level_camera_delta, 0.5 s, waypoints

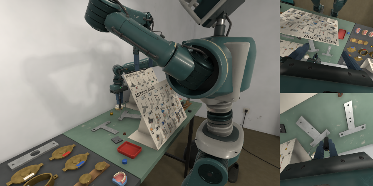R -134 375 936, 0 100 1, -69 1 -72, 16. L 21 119 764, 1 100 0, -57 0 -82, 110. Base. Camera 510, 0 32 95, 100 1 0

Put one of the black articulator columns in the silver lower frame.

R500525500500500499491 L500500500501500501500 B500500500
